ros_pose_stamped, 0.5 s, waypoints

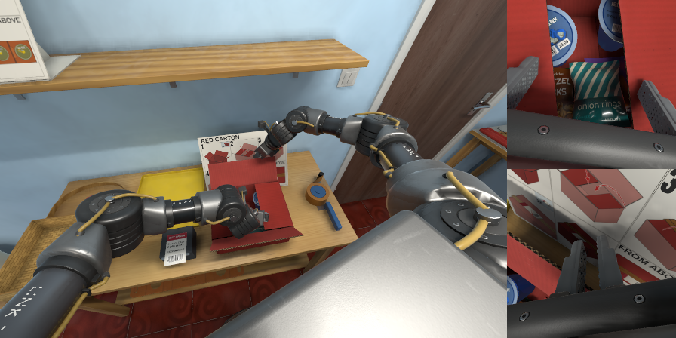R 664 -345 221, 49 24 -84, 44 -90 0, 14. L 449 -195 162, 47 -33 -82, -57 -82 0, 110. Base. Head -28 48. Camera 120 -37 818, 59 -31 -74, -47 -88 0
right_pose: {position: {x: 0.6639, y: -0.3451, z: 0.2209}, orientation: {x: -0.934, y: -0.216, z: -0.276, w: 0.065}}
right_gripper: {position: 0.0139}
left_pose: {position: {x: 0.4490, y: -0.1951, z: 0.1624}, orientation: {x: 0.909, y: -0.287, z: 0.288, w: 0.089}}
left_gripper: {position: 0.1100}
base: {forward: 0.0000, left: 0.0000, turn_left: 0.000}
head: {pan: -0.487, tilt: 0.836}

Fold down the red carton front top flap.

right_pose: {position: {x: 0.5972, y: -0.3268, z: 0.2467}, orientation: {x: -0.910, y: -0.275, z: -0.296, w: 0.089}}
left_pose: {position: {x: 0.4489, y: -0.1945, z: 0.1614}, orientation: {x: 0.909, y: -0.288, z: 0.287, w: 0.090}}
base: {forward: 0.0000, left: 0.0000, turn_left: 0.001}
